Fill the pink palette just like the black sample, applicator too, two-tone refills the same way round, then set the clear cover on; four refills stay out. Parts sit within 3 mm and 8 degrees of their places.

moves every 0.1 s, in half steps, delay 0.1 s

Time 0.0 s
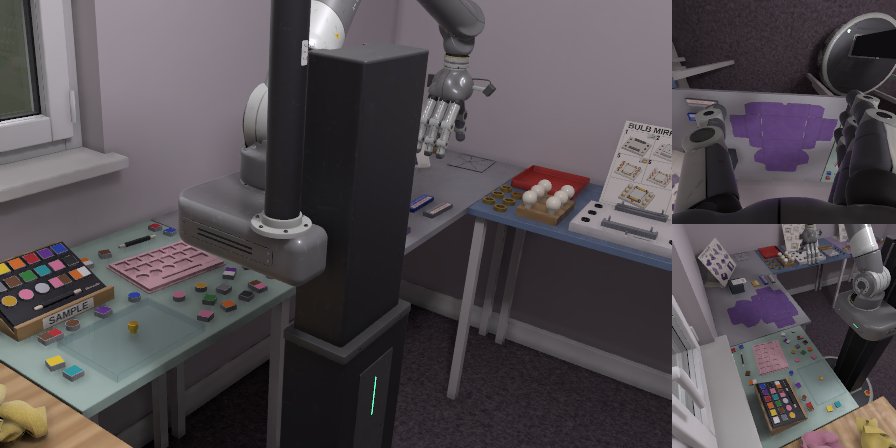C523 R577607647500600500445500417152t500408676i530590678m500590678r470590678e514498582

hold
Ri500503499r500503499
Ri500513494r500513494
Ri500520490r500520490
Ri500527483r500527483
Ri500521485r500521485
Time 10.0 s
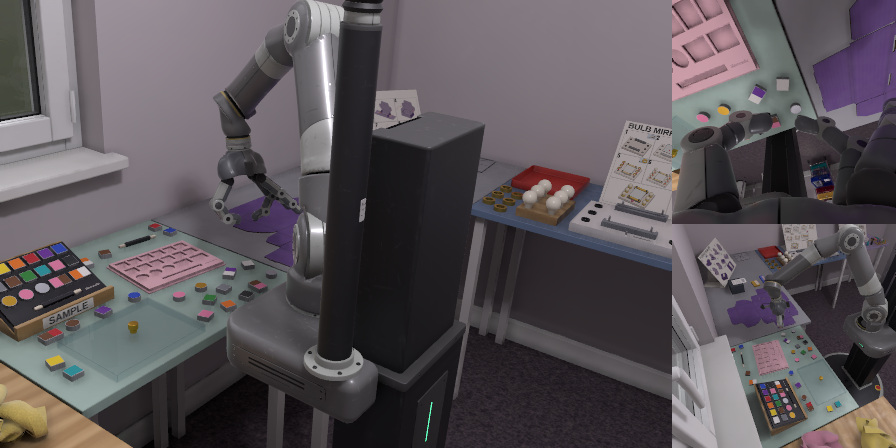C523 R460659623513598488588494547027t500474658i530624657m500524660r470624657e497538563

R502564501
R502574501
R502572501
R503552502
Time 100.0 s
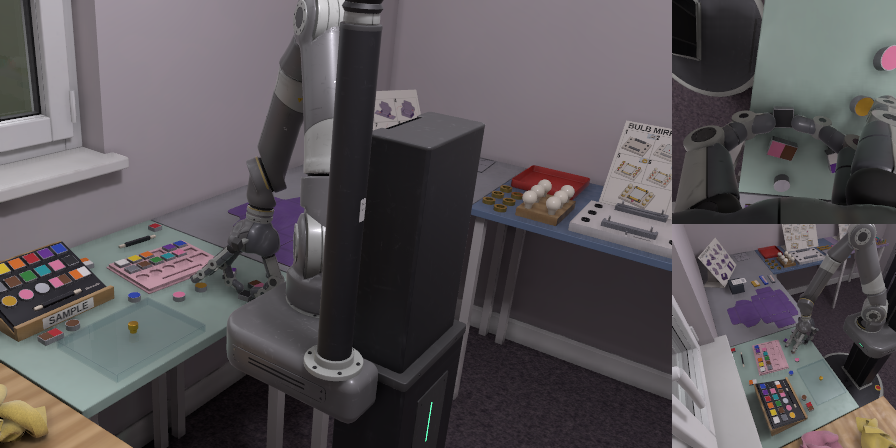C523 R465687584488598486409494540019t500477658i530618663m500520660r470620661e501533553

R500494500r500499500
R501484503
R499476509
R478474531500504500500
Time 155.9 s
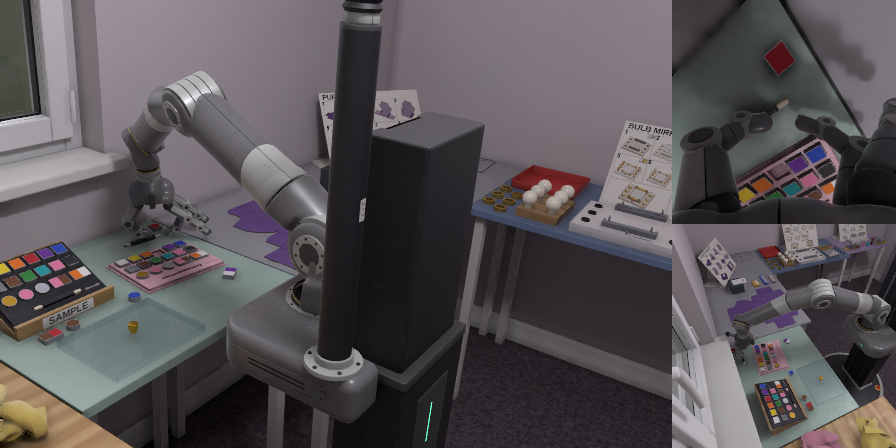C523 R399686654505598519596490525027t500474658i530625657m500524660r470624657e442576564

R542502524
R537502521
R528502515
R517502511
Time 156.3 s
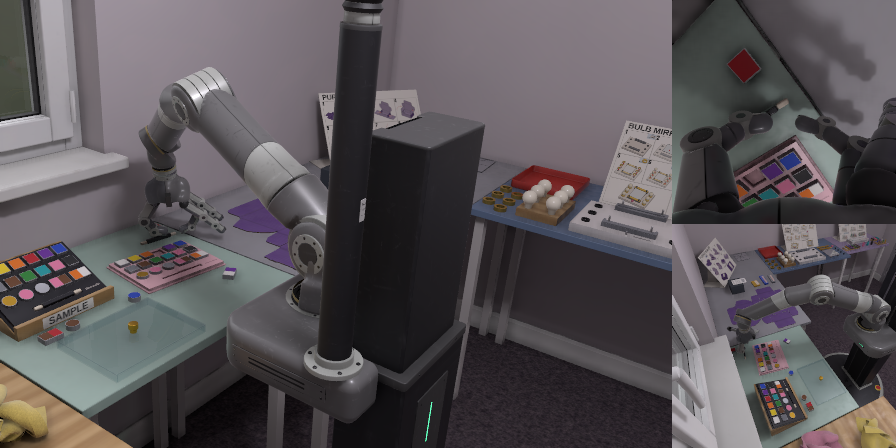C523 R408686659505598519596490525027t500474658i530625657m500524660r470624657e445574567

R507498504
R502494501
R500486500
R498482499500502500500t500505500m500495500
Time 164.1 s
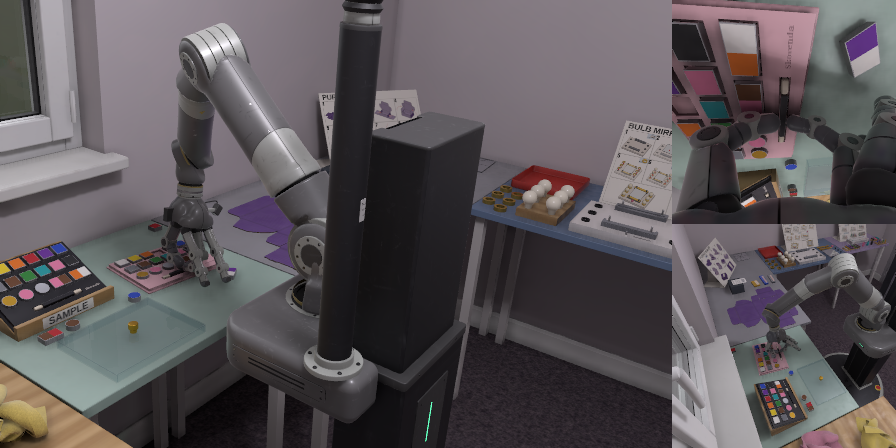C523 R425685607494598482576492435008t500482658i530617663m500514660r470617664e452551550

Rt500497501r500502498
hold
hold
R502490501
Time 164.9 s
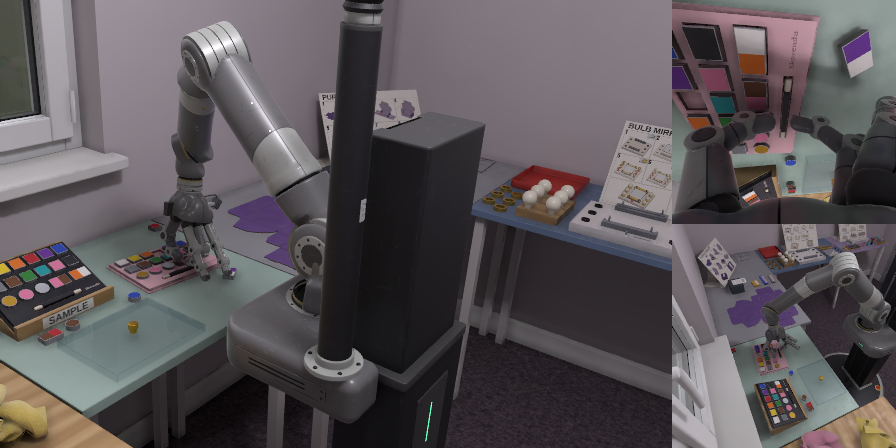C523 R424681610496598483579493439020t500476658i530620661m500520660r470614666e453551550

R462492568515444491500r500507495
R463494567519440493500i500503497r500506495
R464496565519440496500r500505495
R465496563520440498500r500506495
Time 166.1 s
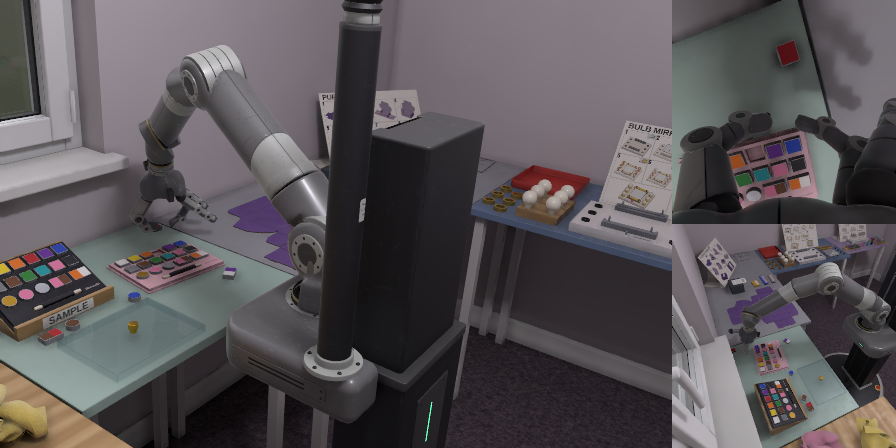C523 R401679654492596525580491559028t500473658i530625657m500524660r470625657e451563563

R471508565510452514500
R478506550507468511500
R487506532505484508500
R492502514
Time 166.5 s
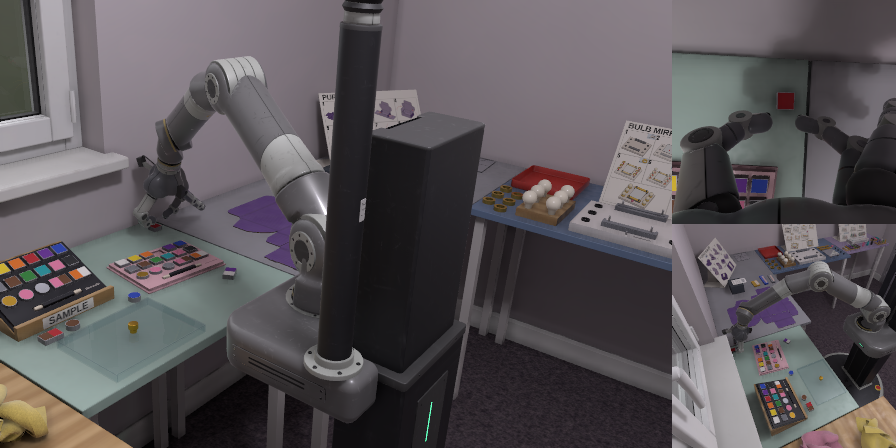C523 R395680667476593527557491582028t500473658i530625657m500524660r470625657e459568576

hold
R500500500501500503500
hold
hold
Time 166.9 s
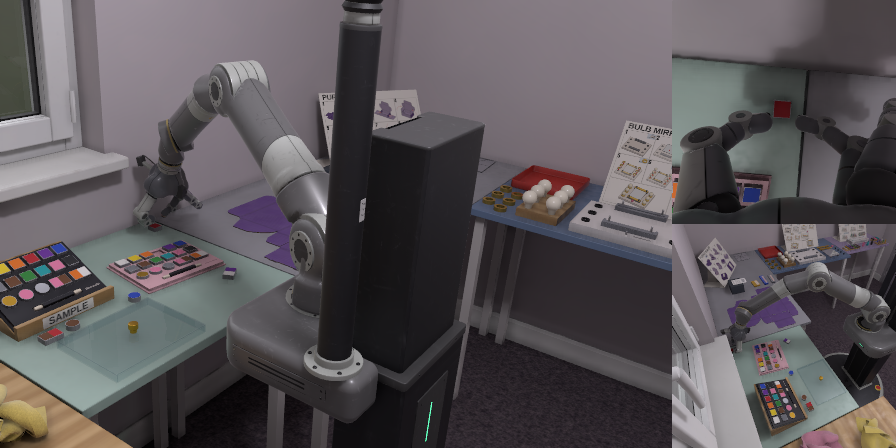C523 R394681669473592527554491583028t500473658i530625657m500524660r470625657e460570578

hold
hold
R499508502500502500500
R495516504500504500500
R492522505
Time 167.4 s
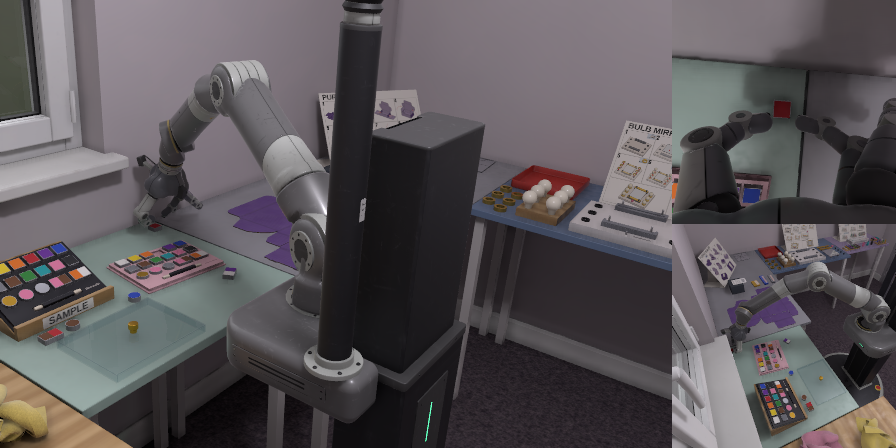C523 R394681669473592528555491583028t500473658i530625657m500524660r470625657e460570578

R492522505500502500500
R495518504
R495512504
R499506502
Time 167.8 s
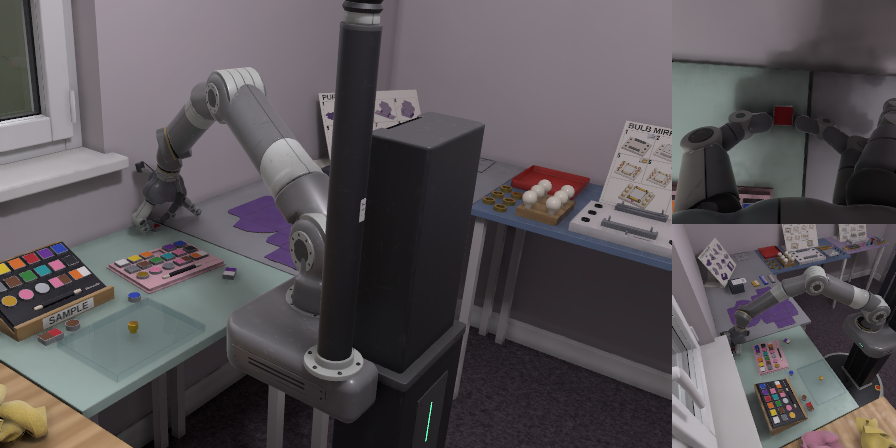C523 R392686670474592528556491582028t500473658i530625657m500524660r470625657e458574579

hold
hold
Rt500505500m500495500
hold
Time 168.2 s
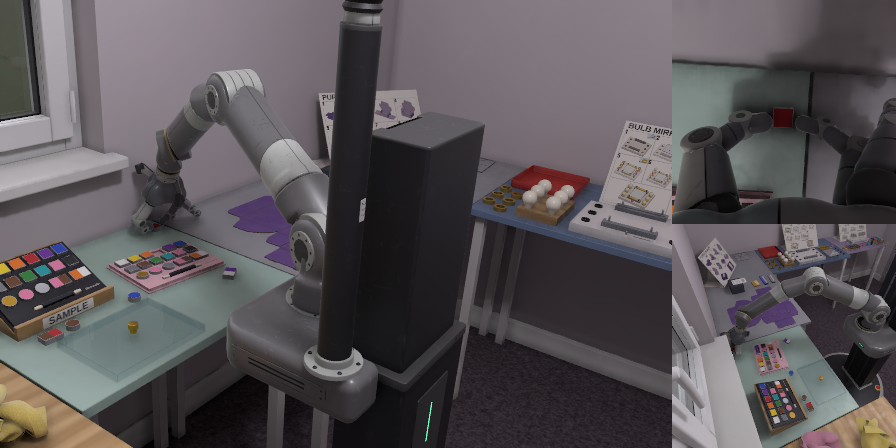C523 R392687670474592528556491582027t500473658i530625657m500524660r470625657e458574579

Rt500505500m500495500
Rt500504500m500494500
Rt500499499m500498499
Ri500497503r500498501
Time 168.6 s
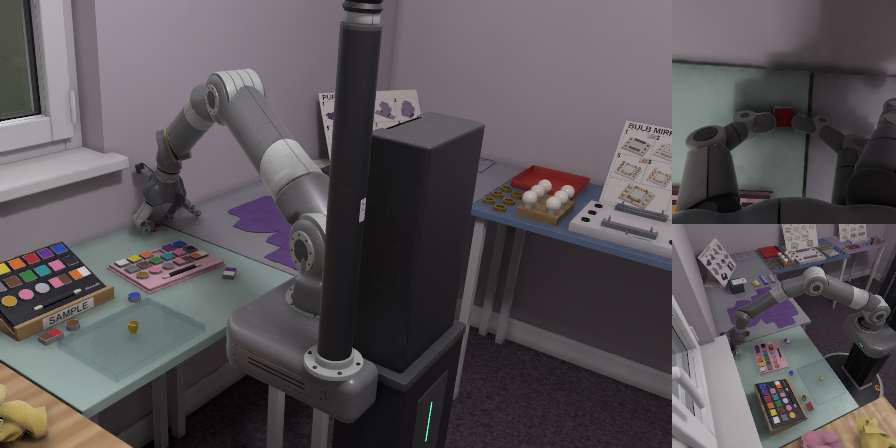C523 R392686671474592528556491582019t500478659i530625657m500520662r470625657e458574579

Ri500495504r500498502
Rt500501500i500496503m500498499r500498502
Ri500498502
Ri500498502
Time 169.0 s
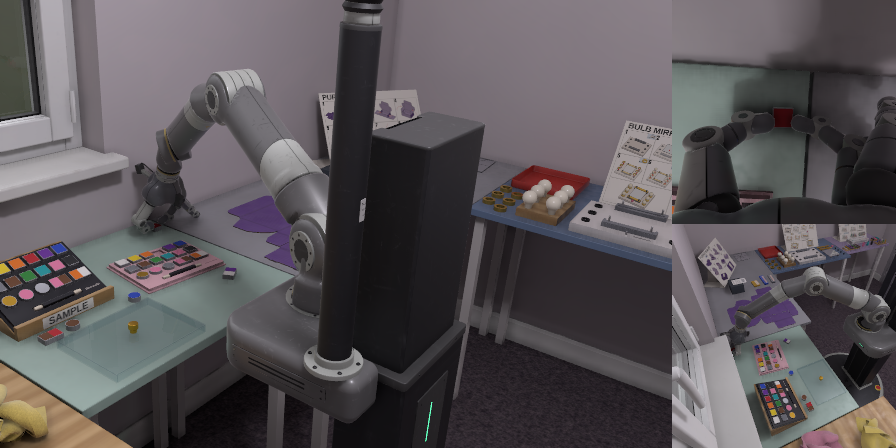C523 R392687670474592528556491582019t500476658i530620661m500519660r470621660e458574579

hold
Rt500501499i500499500
R500498500r500499500
R503494499i500499500e506496501
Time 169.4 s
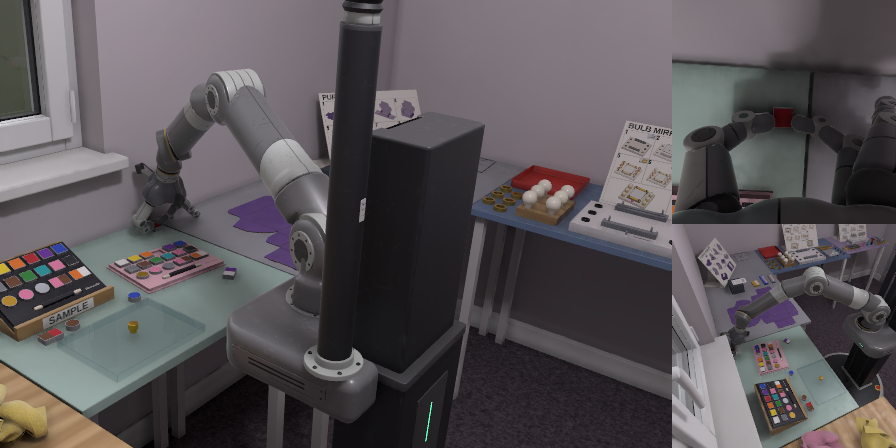C523 R392687670474592528556491582019t500477658i530618662m500519660r470621660e458574579

R505484496e510488499
R511478490r500498502e510478495
R524476470500502500500
R537482445
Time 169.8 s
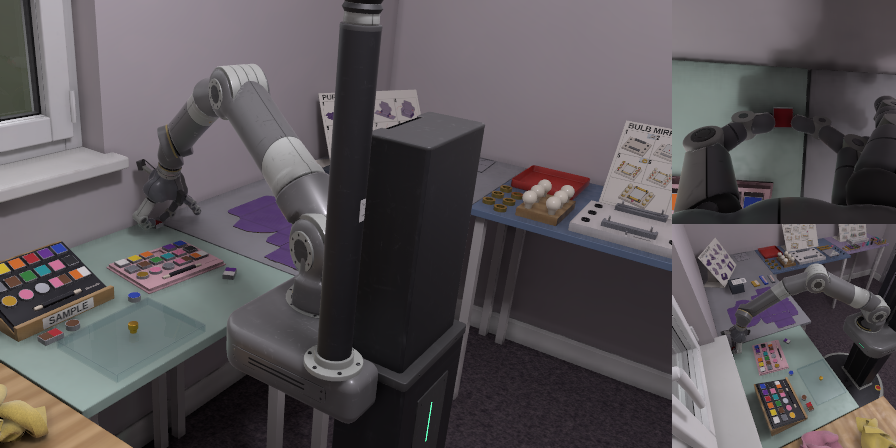C523 R394683669474592528557491582019t500477658i530618662m500519660r470619661e460571579

R538484425500504500500
R534488412498508499500
R525492404498510499500
R517494402498510499500
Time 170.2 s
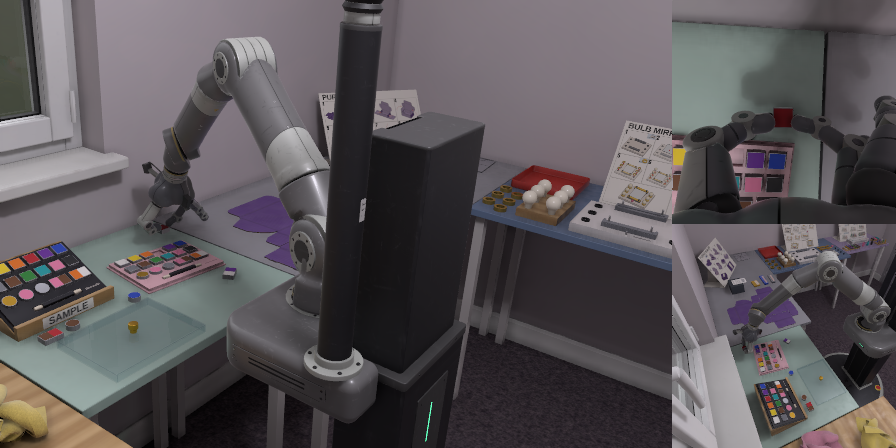C523 R402680652475592529560491579019t500477658i530617662m500519660r470618663e464557569

R511498408499510497500
R506502419499508497500
R504506441498506499500
R502506466
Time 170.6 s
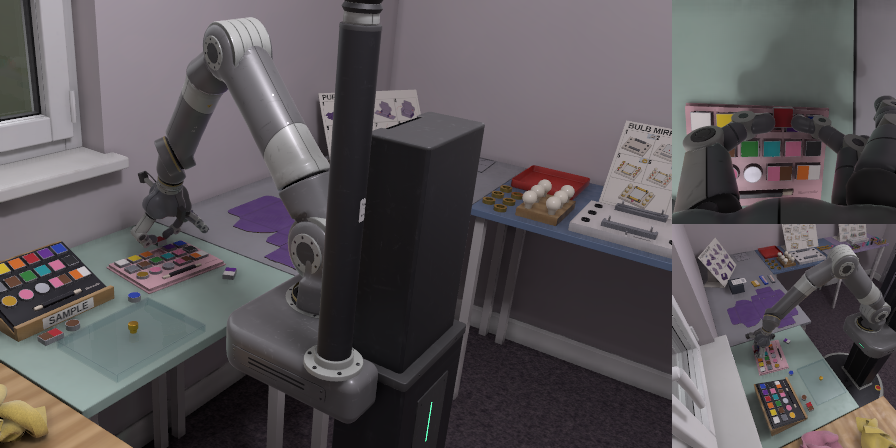C523 R404680633477592531565491575019t500477658i530617662m500519660r470618663e462547555

R501504484
R500502496
hold
hold
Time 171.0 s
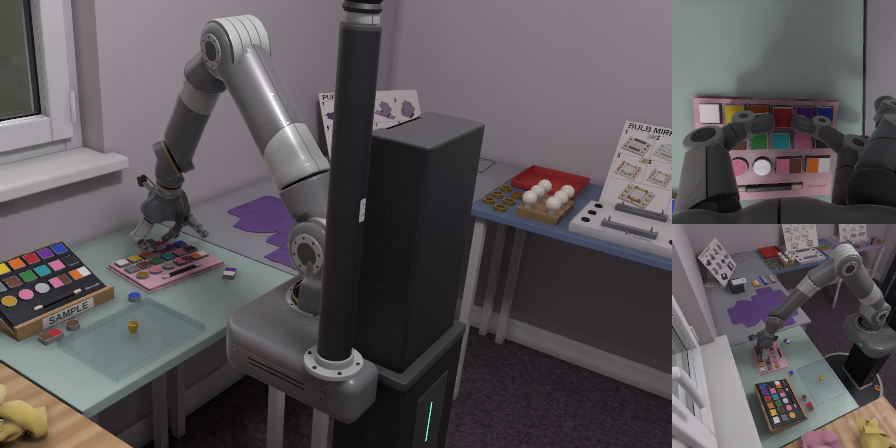C523 R404681630477592531566491575019t500477658i530617662m500519660r470618663e462546553

R500504500
R500508500
R499510502
R499508502500502500500
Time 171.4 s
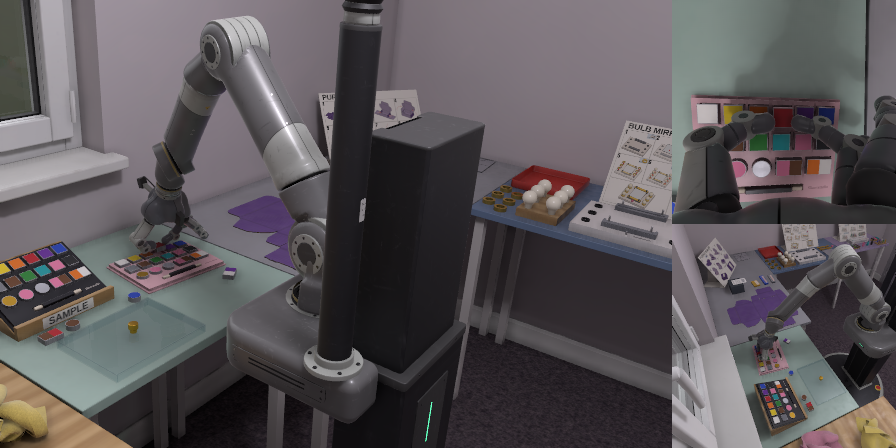C523 R404682630477592531566492575019t500477658i530617662m500519660r470618663e461547553

R500508500
R500506500
R500506500
R500506500t500501500
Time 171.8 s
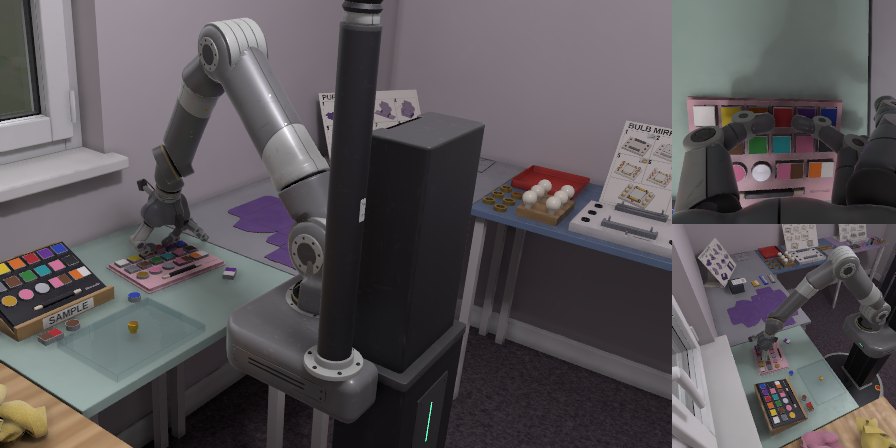C523 R404683630478592531567492574019t500477658i530617662m500519660r470618663e460548554

R501506498t500501500m500499500
Rt500499500m500501500
Rt500497500m500502500
hold
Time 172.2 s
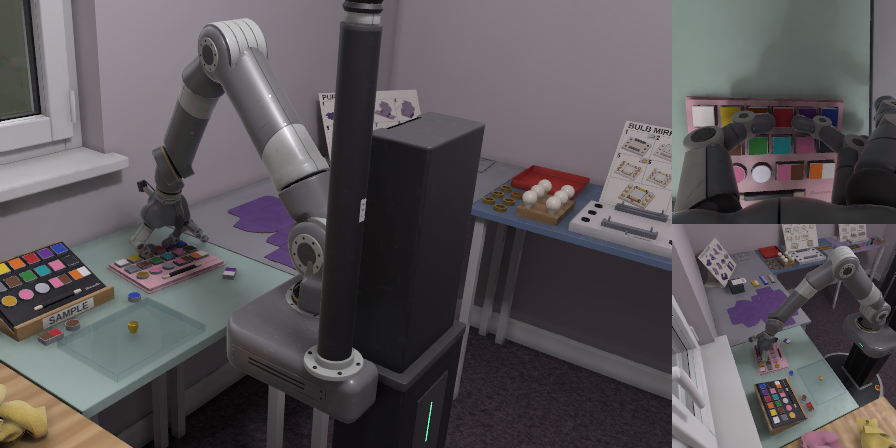C523 R404684630477592531567492574020t500477657i530617662m500520661r470618663e460548554

Rm500502500
hold
Rt500498501
R500502500
hold
Rt500498502
R500500500t500497502
R503490495
R507478488500498500500t500494502m500504500
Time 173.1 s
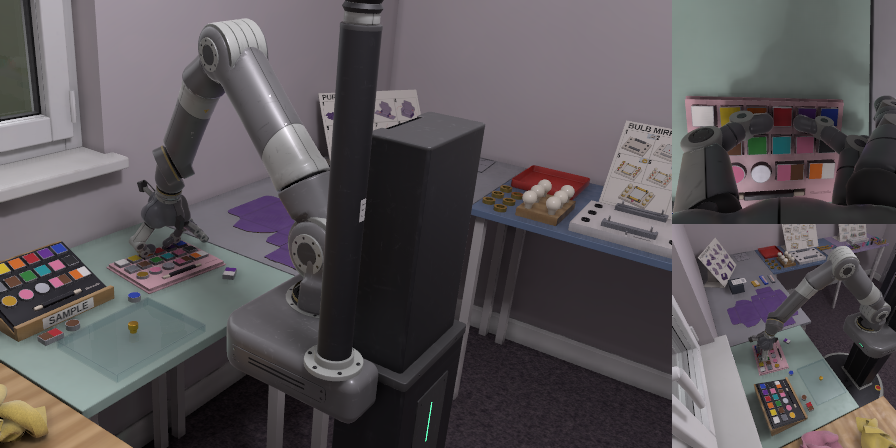C523 R404684630477592531567492574024t500475657i530617662m500522661r470618663e460548554

R509474459499486497500t500497500i500504497r500504497
R511478426496472495500t500500499i500505496r500505496
R512486406495460492500i500505496m500501499r500505496
R513490400495450490500i500504497r500503497
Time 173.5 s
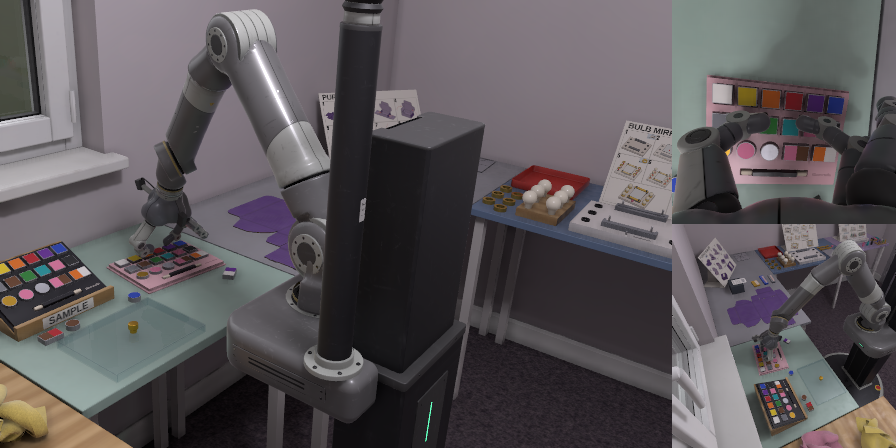C523 R406680620476593527558491581031t500471658i530620660m500525661r470621660e466542550

R511492396493442489500
R511492396494440487500r500503497
R511494396495438485500
R509494395495438485500
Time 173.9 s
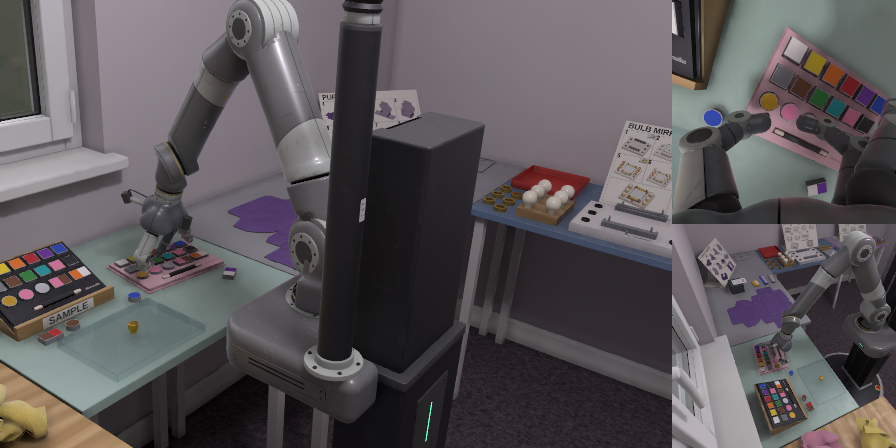C523 R409678598476596514520490598030t500472658i530625657m500526660r470621660e475536546

R509496395498438485500
R510496393501438484500r500504496e511488479
R509498392502438485500e508488476
R509498395502440485500e503490469
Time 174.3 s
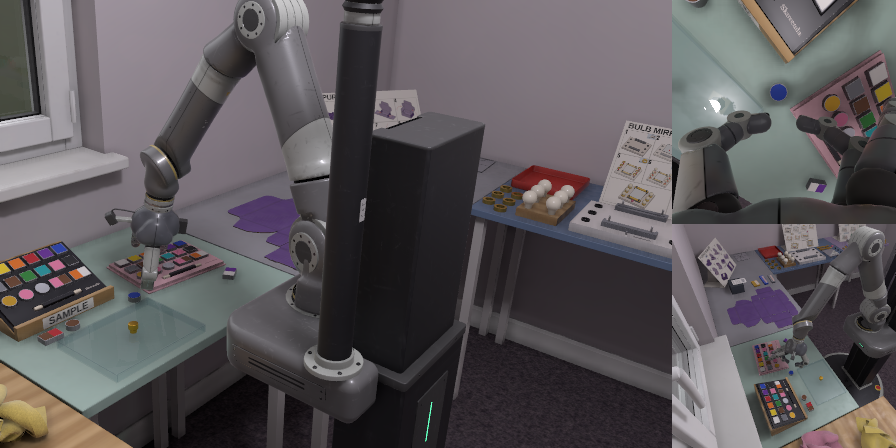C523 R411677574483598504471491595030t500472658i530624657m500526660r470622659e478532541

R510500393504440486500r500503497e498490466
R510502393505442489500e497490463
R511504400505450492500r500503497e495492464
R507506410507460493500e494496468
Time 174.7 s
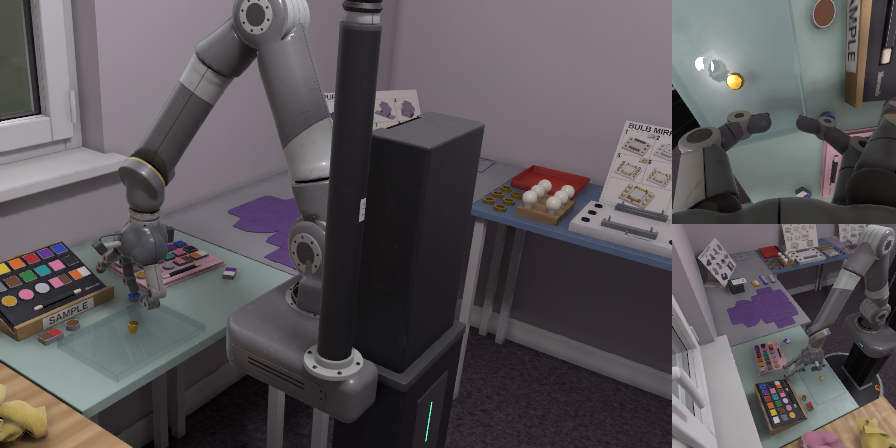C523 R414677551491600502431492572030t500472658i530624657m500526660r470622660e479530533

R506508433503474495500e494498480
R505506458499486497500
R502502482r500503497
R500502496500500500500
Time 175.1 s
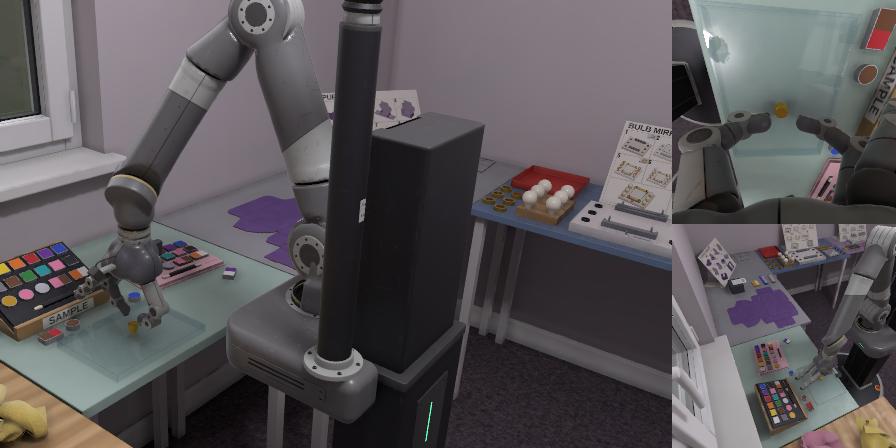C523 R415678536494600504417493555030t500472658i530624657m500526660r470621660e478529527

hold
Rr500503497
hold
R500506500r500503497
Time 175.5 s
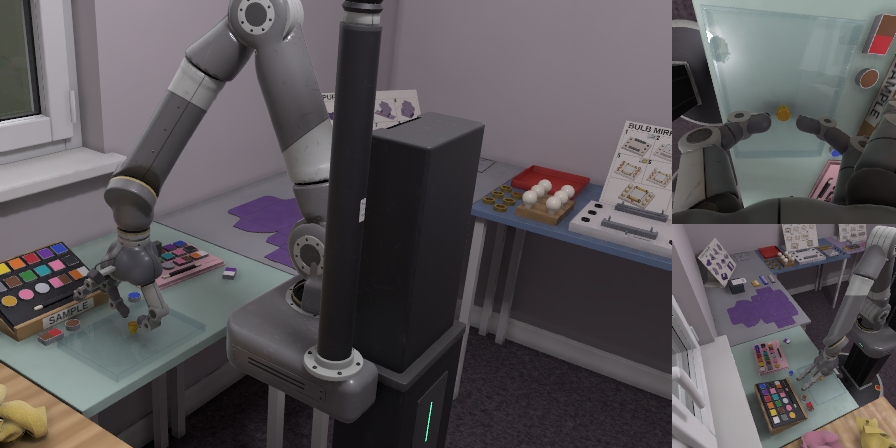C523 R415678535494600504417493555030t500472658i530624657m500526660r470619662e477529527

R497516501r500503497
R497522501r500503497
R498522499r500507494
R498516499
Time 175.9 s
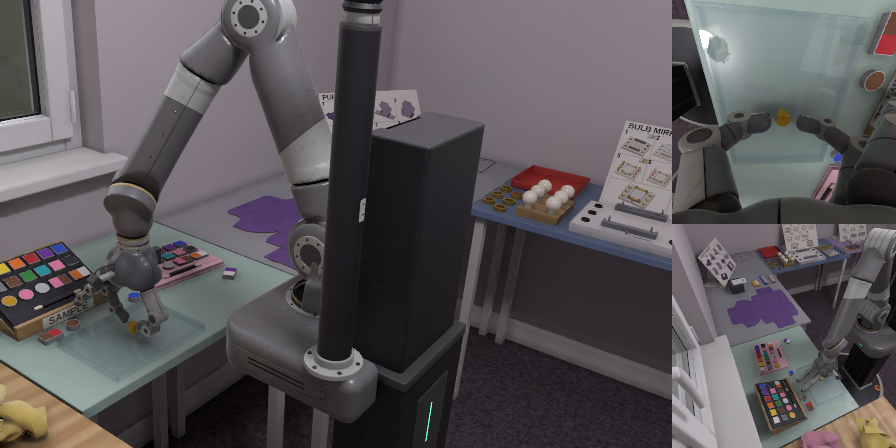C523 R415682535494600504417493555030t500472658i530624657m500526660r470617663e474531528

R500512500500502500500r500507493
Rr500503497
R500502500r500502498
Rr500503498
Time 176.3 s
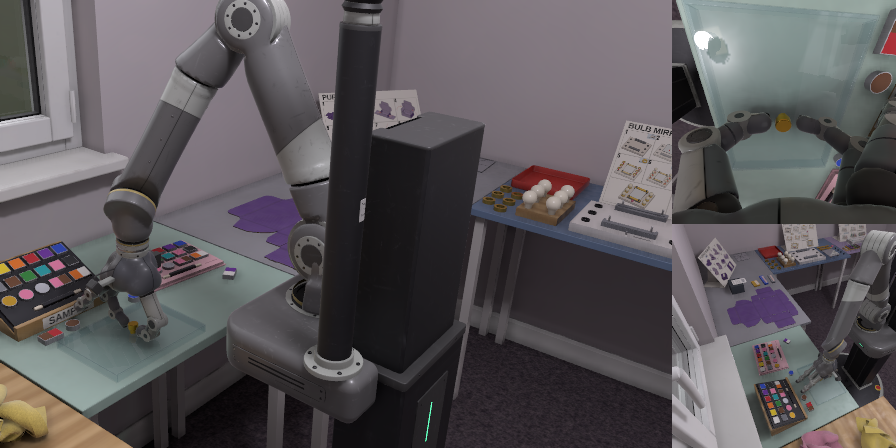C523 R415684535494600504417493556030t500472658i530624657m500526660r470622659e472532529

Rt500505500m500495500
hold
Rm500495500
Rt500503500m500495500
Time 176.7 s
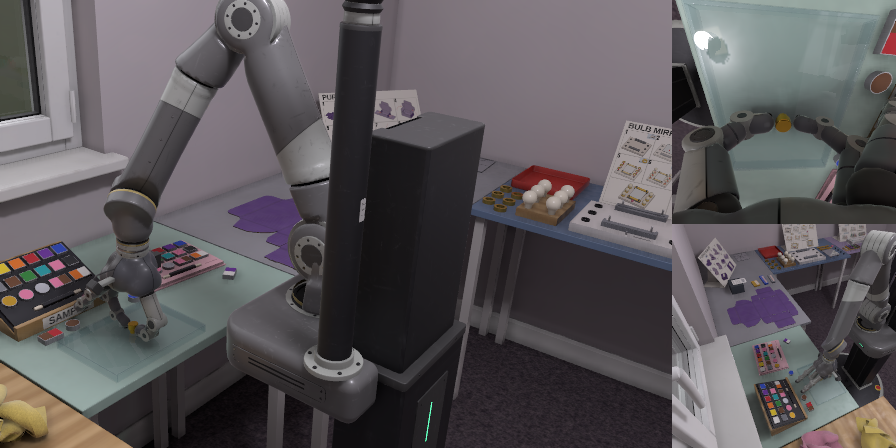C523 R415684535494600504417493556022t500476657i530624657m500522660r470624657e472532529

Rm500495500
Rt500503500m500495500
Rt500499500m500499500
Rt500500499i500498502m500497498r500498502
Rt500502498i500493506m500494496r500493506
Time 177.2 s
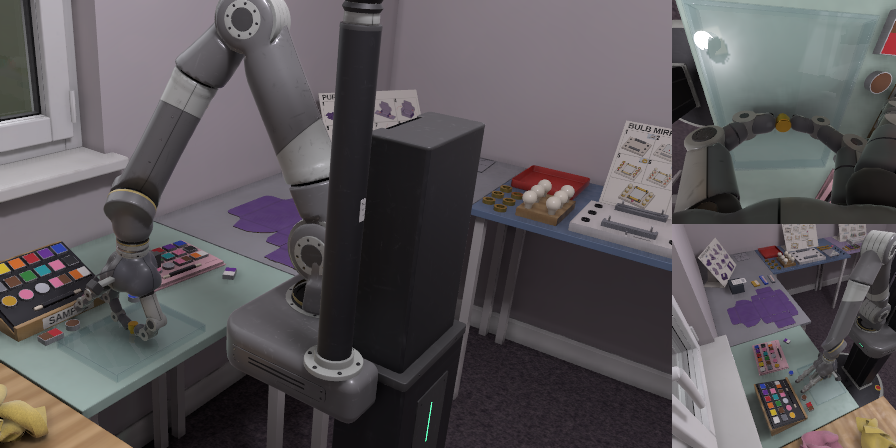C523 R415684535494600504417493556017t500478658i530624657m500518660r470625657e472532529

Rt500504498i500493506m500493496r500493506
Ri500492506m500494497r500492506
Rt500505499i500492506m500493498r500492506
Ri500492506r500492506
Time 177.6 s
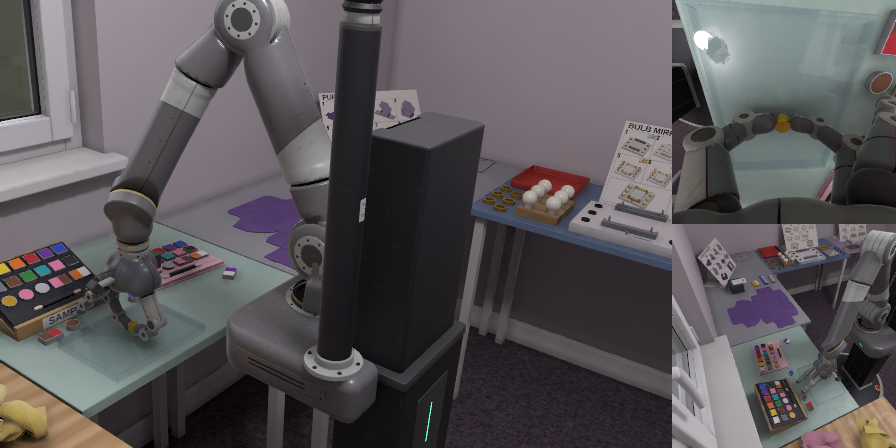C523 R415684535494600504417493556015t500478657i530617663m500516659r470617663e472532529

Ri500492505m500493497r500492505
Ri500492505r500492505
Ri500492505r500492505
Ri500492504r500492505
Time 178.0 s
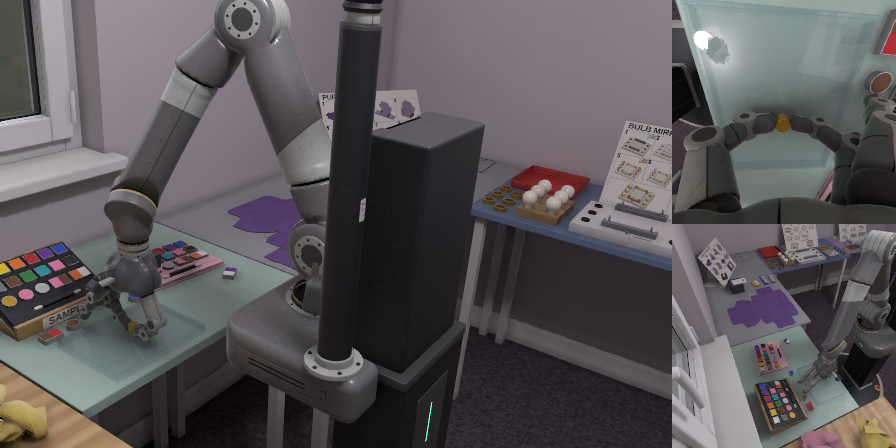C523 R415684535494600504417493556015t500478657i530607670m500516660r470607670e472532529

R500498500
R500496500
R500490500i500495502r500498501
R500478500
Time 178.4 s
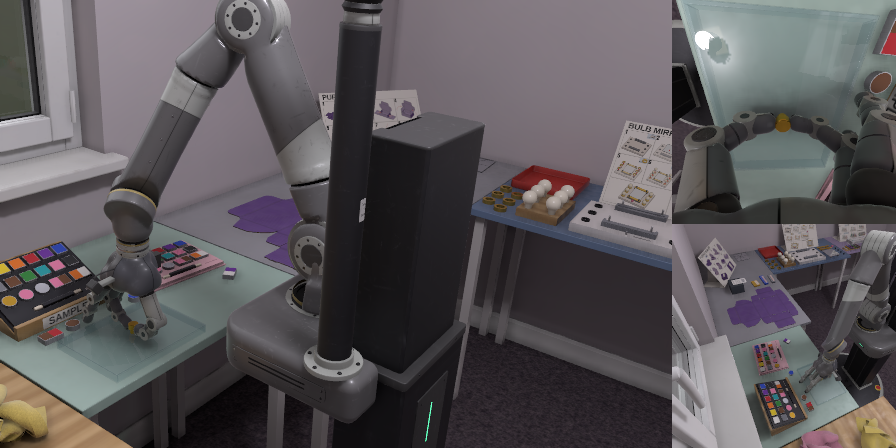C523 R415684535494600504417493556015t500478658i530599674m500516660r470600675e472532529

R501468517
R500462549
R495460575498502499500
R497464588498504499500
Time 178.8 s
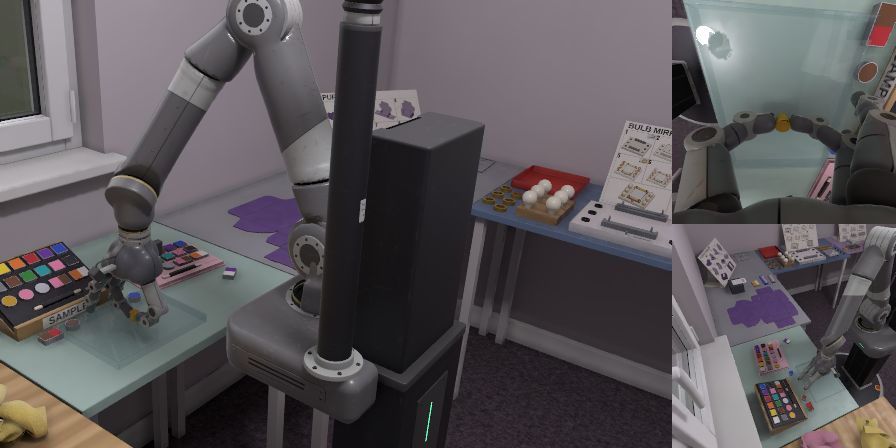C523 R415678540494600504417493556015t500478658i530595676m500516660r470599675e478529529

R497468595500504500500
R498470598500504500500
R496474597501506498500
R497478599
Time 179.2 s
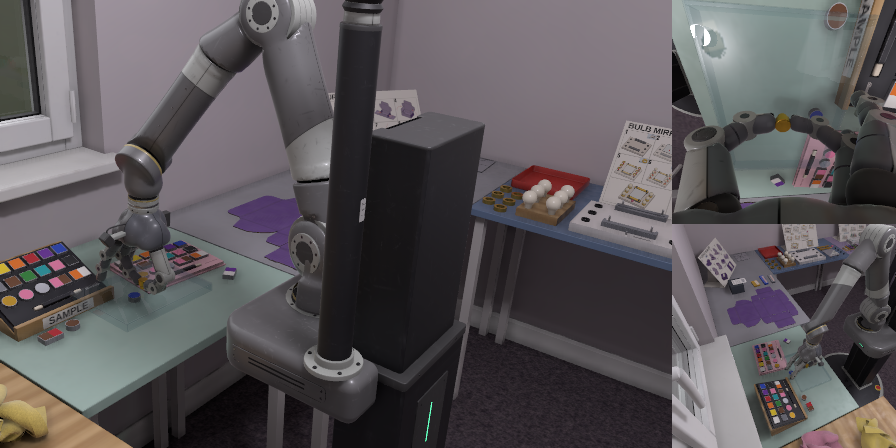C523 R414670560494600503419493558015t500478658i530595676m500516660r470599675e482529534

R497482599502504501500
R496486601502506501500
R497492599500506500500
R496498601500506500500
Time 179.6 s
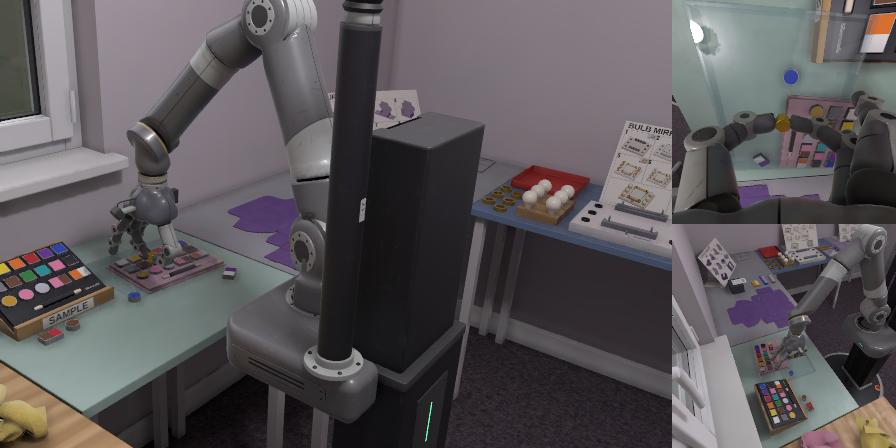C523 R413666582494600504421493561015t500478658i530595676m500516660r470599675e481532542

R497508599
R498518598502504501500e486534560
R498532591502504501500e486538560
R497544576e482542555
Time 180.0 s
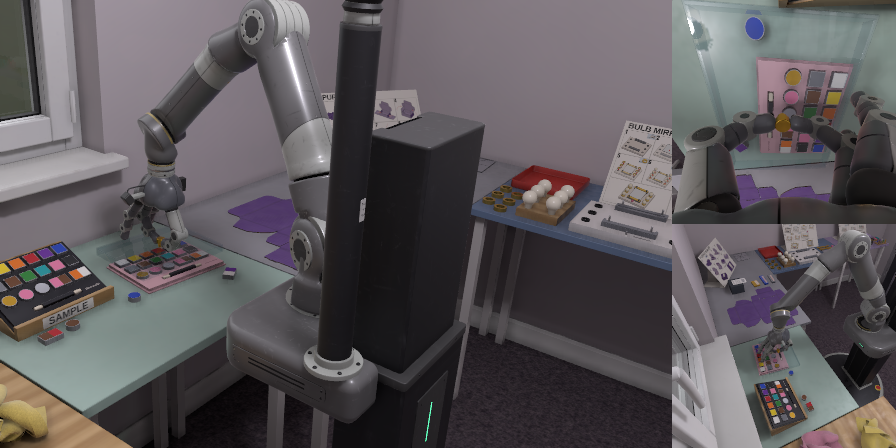C523 R413668604495600504423494564015t500478658i530595676m500516660r470599675e478538554

R498546553502502501500e482536543
R499536528
R500520512
hold
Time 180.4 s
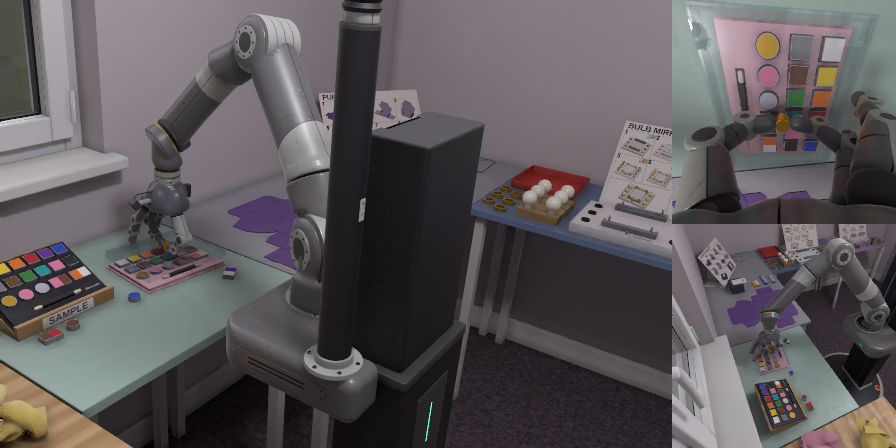C523 R412678617495600503424494565015t500478658i530595676m500516660r470599675e474546564

hold
hold
hold
R500504500
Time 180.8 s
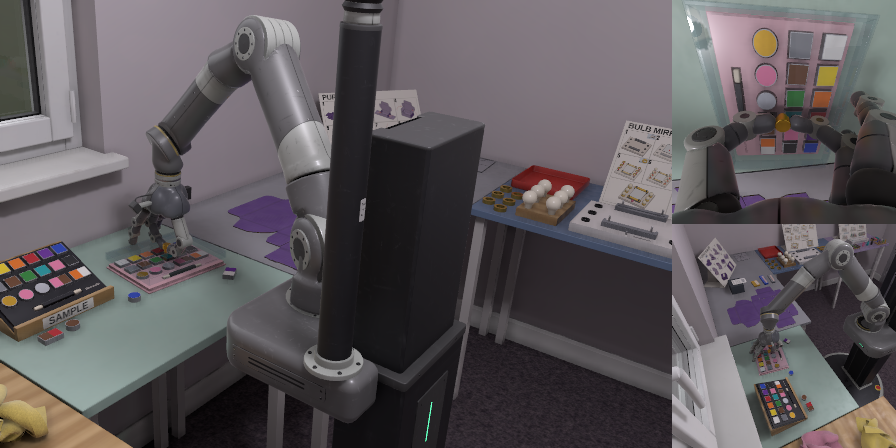C523 R412678617494600504424493565015t500478658i530595676m500516660r470599675e474547564

R500508500
R499510497
R499510497
R500510500
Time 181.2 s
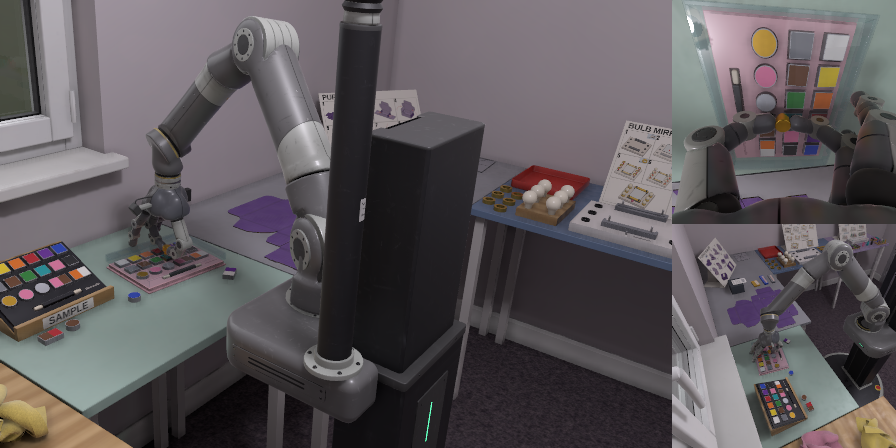C523 R412680617494600504424493565015t500478658i530595676m500516660r470599675e474547565

R502510501
R500508500
R500508500t500503499m500495498r500499500
R500504500t500501499m500498499
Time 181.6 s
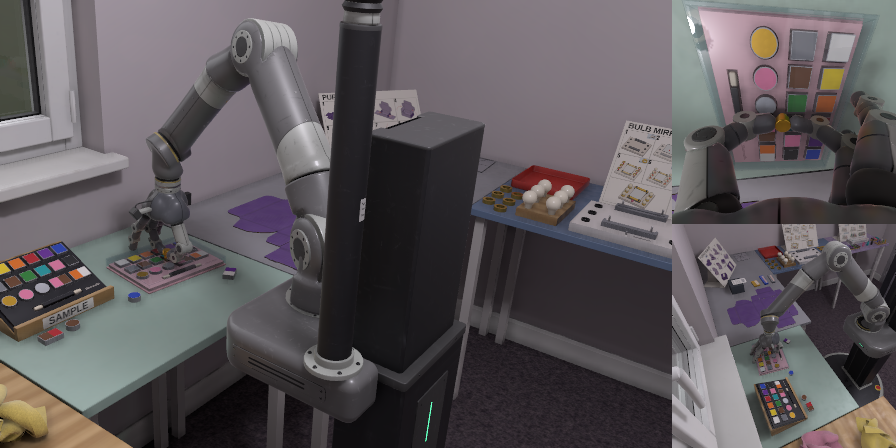C523 R412682617494600504424493565015t500478658i530595676m500516660r470599675e473548566

Rt500499500m500501500r500501500
Rt500498500m500502500r500501500
Rt500497500m500503500
Rt500495500m500504499
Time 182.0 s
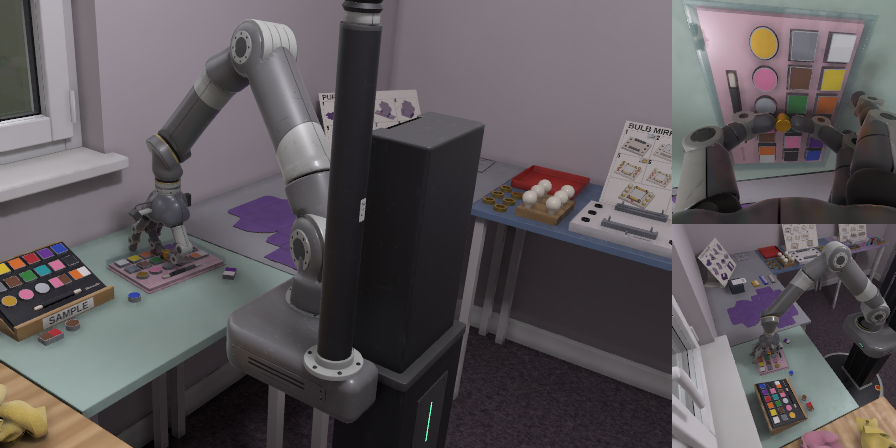C523 R412683617494600504424493565019t500477658i530595676m500518660r470599675e473549566

Ri500514493m500505500r500512492
Rt500499500i500520489r500515491
Ri500520488r500516490
Ri500515489r500514490
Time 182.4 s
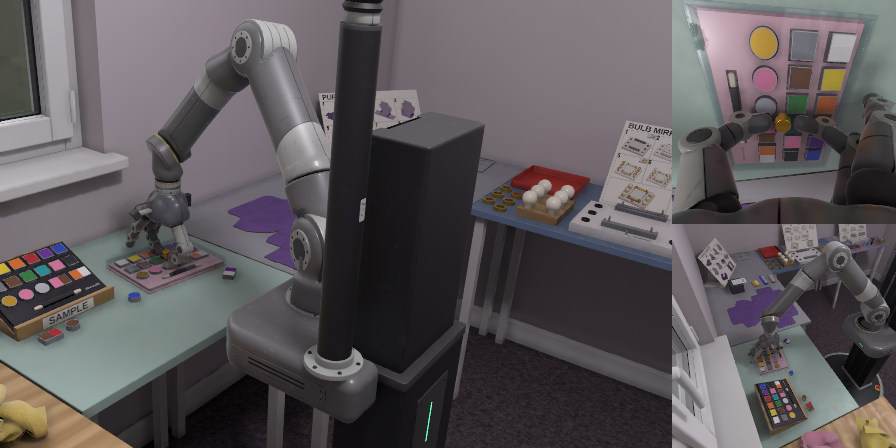C523 R412683617494600504424493565027t500473657i530610668m500523660r470611668e473549566

Ri500510492
Ri500507494r500505495
Rr500505496
hold
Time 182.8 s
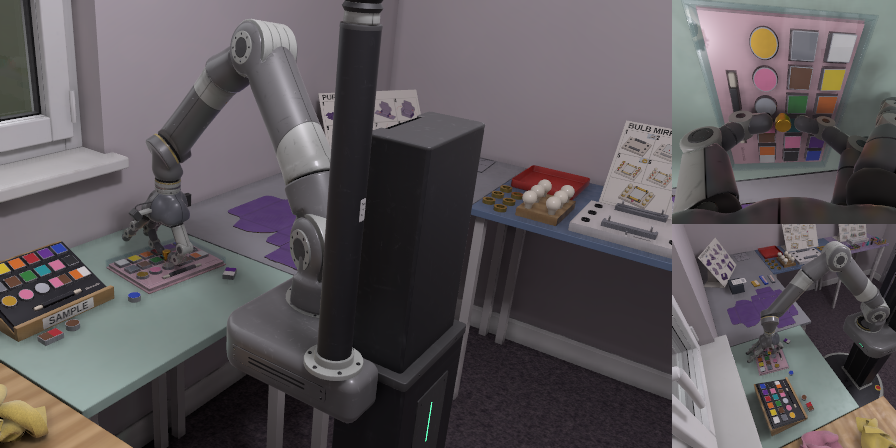C523 R412683617494600504424493565026t500474658i530623658m500524660r470620661e473549566

Ri500501499r500503497
Rr500504496
R500490500r500504496
R501474498t500496500m500504500r500503497
